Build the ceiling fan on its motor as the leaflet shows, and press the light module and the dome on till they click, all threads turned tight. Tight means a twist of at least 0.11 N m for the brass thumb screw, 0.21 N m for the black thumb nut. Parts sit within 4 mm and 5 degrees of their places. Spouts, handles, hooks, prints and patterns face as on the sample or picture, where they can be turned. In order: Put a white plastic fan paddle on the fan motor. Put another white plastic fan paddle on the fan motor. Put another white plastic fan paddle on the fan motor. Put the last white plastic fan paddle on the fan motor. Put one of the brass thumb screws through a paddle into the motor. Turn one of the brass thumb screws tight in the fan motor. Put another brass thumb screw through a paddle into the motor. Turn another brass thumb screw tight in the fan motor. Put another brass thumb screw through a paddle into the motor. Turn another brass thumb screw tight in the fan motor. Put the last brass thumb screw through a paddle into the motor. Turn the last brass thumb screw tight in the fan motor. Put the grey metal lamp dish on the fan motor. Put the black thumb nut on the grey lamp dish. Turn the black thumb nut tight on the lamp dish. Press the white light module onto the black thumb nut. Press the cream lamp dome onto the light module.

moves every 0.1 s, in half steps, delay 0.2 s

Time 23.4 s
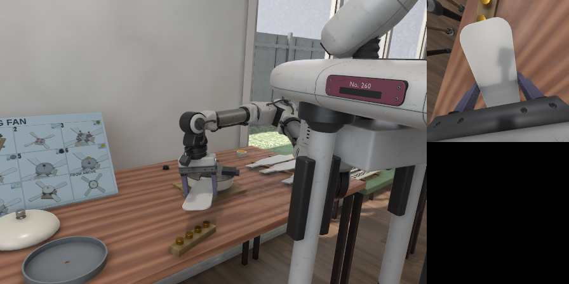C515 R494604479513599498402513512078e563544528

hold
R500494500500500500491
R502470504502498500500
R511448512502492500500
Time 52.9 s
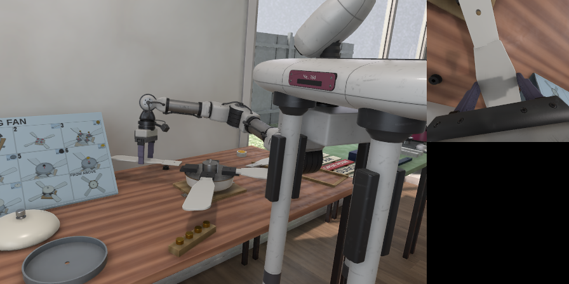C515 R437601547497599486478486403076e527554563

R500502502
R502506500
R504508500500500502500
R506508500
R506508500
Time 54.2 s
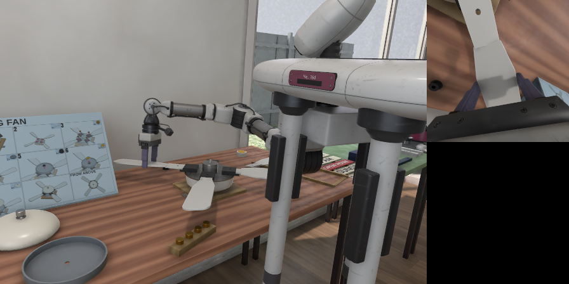C515 R441604547496599486478486403076e532555566

R506498494500490500500
R506498492500490500500
R506498492502490500500
R508498492502490500500
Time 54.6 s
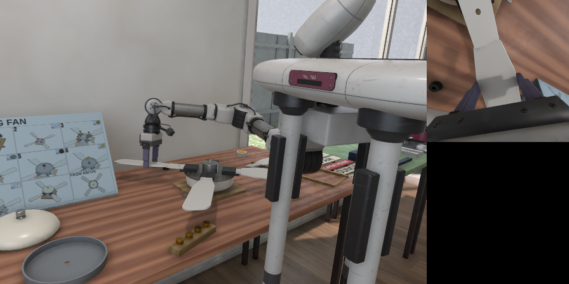C515 R441604546496599486479485403076e532555566

R508498492500490500500
R506498492500492500500
R508498494500494500500
R510498496500496500500
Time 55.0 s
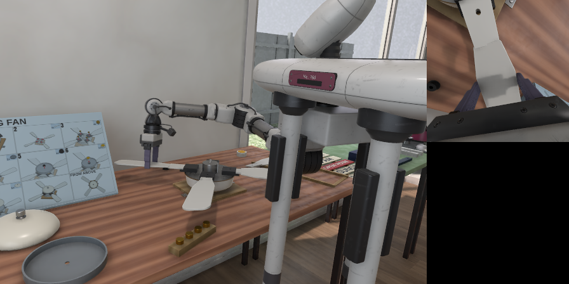C515 R443604544497599486485486402076e533555566

R512498497
R512498499
R512498499
R512500499
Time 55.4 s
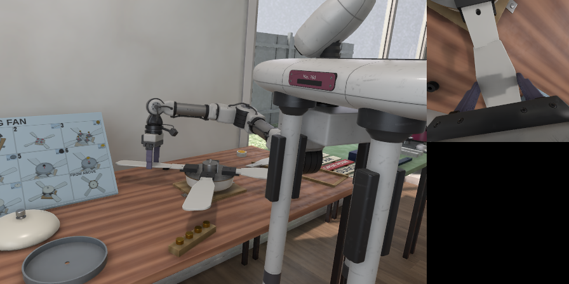C515 R445604543497599486487486402076e534555567

R512500499
R512500499
R512498499
R512498499
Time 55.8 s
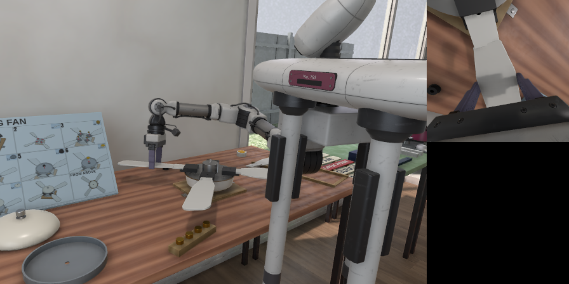C515 R447604543497599486487486402076e537555568

R512498499
R512500497
R512500499
R512498499
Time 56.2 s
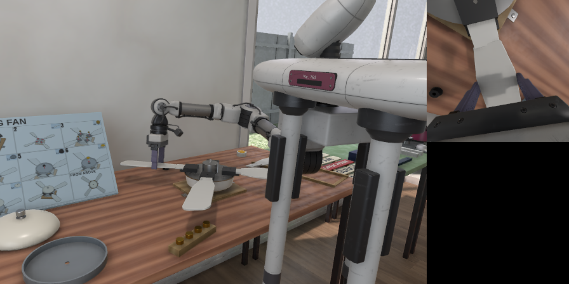C515 R449604543497599486487486402076e539555569

R512498499
R512498499
hold
hold
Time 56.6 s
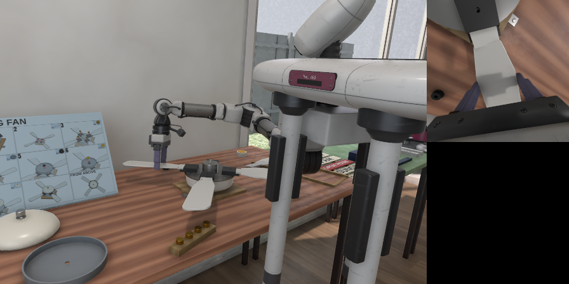C515 R452604542497599486487486402076e541554569

R500498500500500500500
hold
hold
R502500500
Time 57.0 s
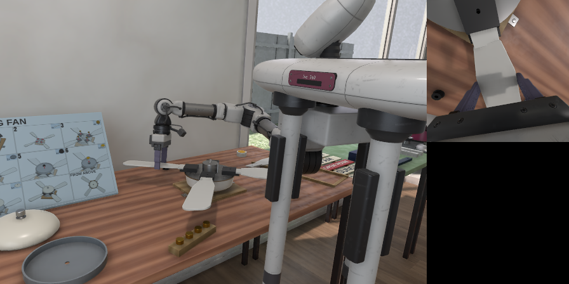C515 R452603542496599486487486402076e541554570

R500500500500500500500
hold
hold
hold
R500498500500500500520
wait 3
R500500500
hold
R500500500500500500491
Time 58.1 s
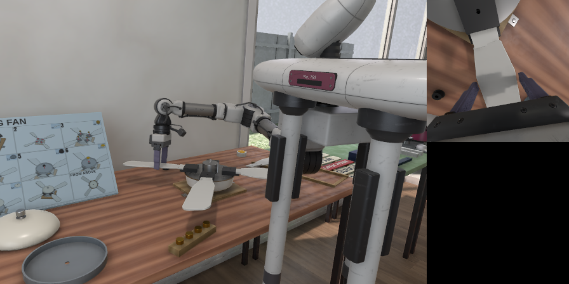C515 R452603542496599486487486402094e541554570

R504484500500498498500
R510458502
R533448515502494498500
R564456539502488500500
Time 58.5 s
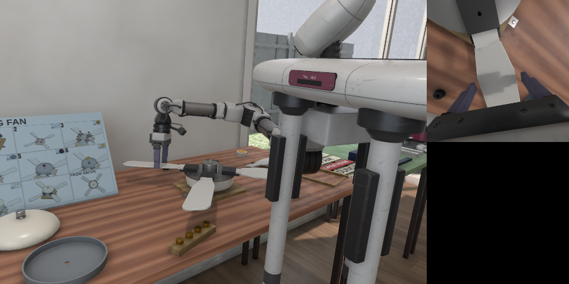C515 R453599542497599486488486402087e542552569

R586470554502484500500
R595486560502482500500
R595494560504480498500
R595498562504482498500
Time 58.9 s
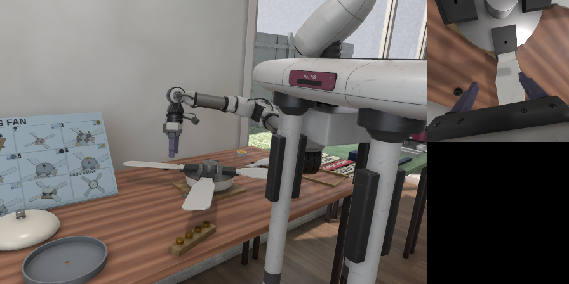C515 R467592551498599488496488401087e552550572

R595500562502482500500
R595502562502482500500e596496496
R595500562504482500500e594484488
R597498560504482500500e589490484
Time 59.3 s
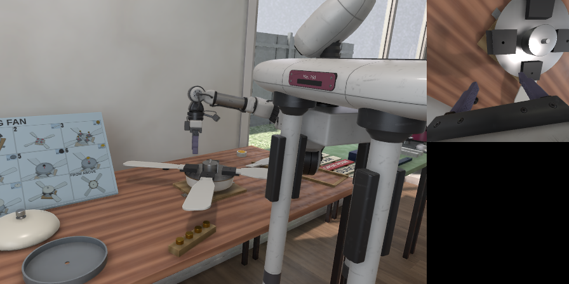C515 R487592564500599490510490401087e573551574

R595500560504482500500e587500482
R595502562502482500500e583480472
R595500562502482500500e579484470
R595498560504482500500e573502473
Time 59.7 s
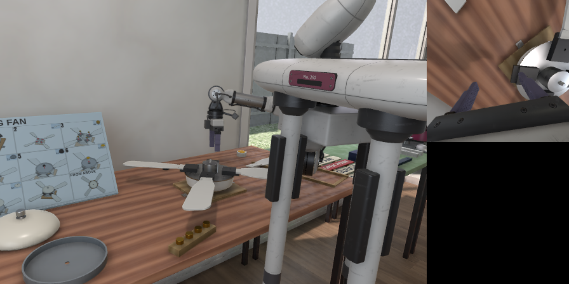C515 R507592577501600493524493403087e593550571

R595500560504480500500e569512473
R595500562504482500500e565492465
R595500562504482500500e560482461
R595500562504482500500e555494466
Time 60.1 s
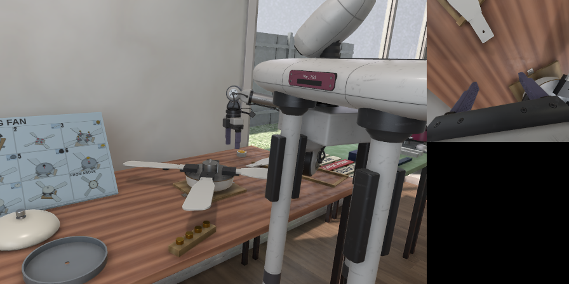C515 R530592591501600495538495408087e613548563

R595502562502482502500
R593502560502482502500
R593506560504482500500
R593514560504482500500
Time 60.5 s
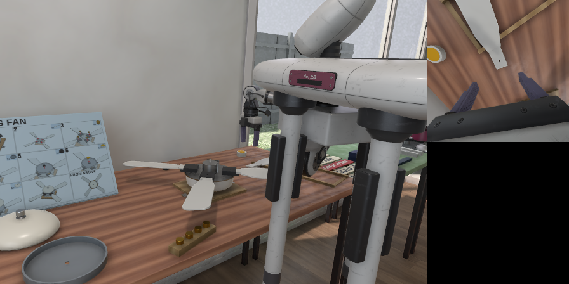C515 R548592603501600497549497413087e621548557

R587530556502482502500
R578546551502484502500
R556556536502488500500
R529556519
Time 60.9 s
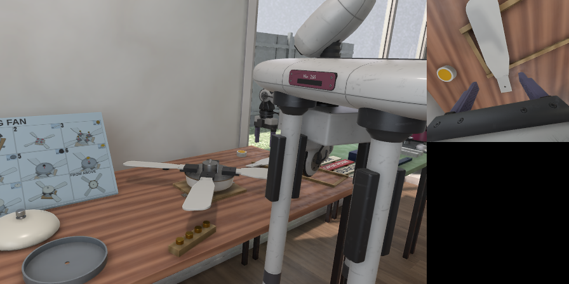C515 R567597615500600499560499420087e629553553

R508540508
R500518502
hold
hold
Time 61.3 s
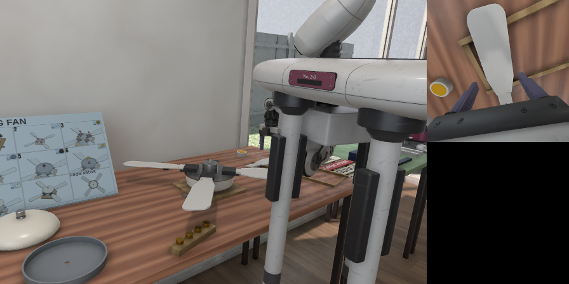C515 R573607619500600500563500422087e632559552

R500502498
R502520496
R502540496502500500500
R502548496
R500544498
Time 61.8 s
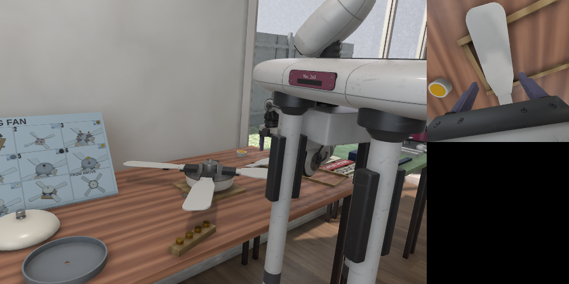C515 R573608618500600500563500422087e632560552

R500538500
R500532500
R500518498
R500506500
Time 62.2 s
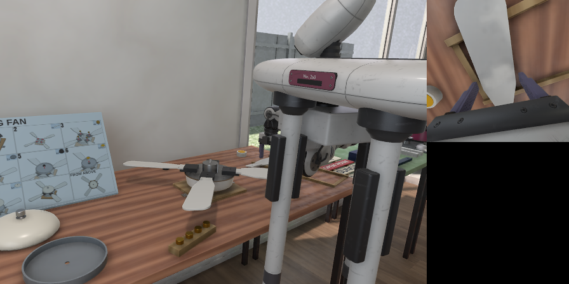C515 R573618618500600501563500422087e633564551

hold
R500500500500502500460
R498500500500502500460
R500500500500500500460
R500500500
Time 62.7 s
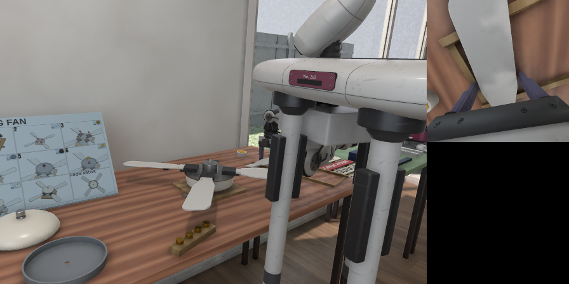C515 R573620618500600501562500422087e633566551

R500500500500500500460
R500500500500500500490
R500500500500500500490
R500500500500500500490
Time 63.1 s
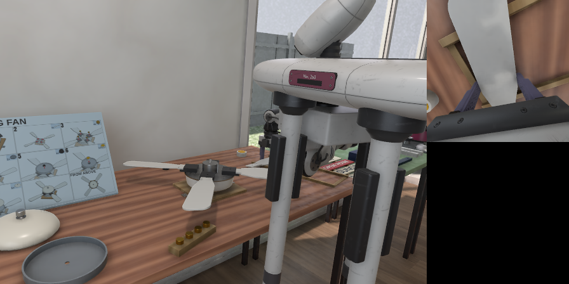C515 R573620618500600501562500422076e633566551

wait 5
R500470500
R498440500
R488412495500496500500
R472402491502490502500
R445410484504482502500
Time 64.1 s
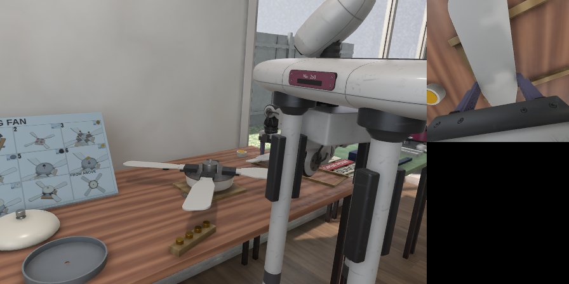C515 R573612618500600501562500422076e633563551

R423430475504476504500
R405456470504470504500
R395476469504468506500
R390490467504466506500
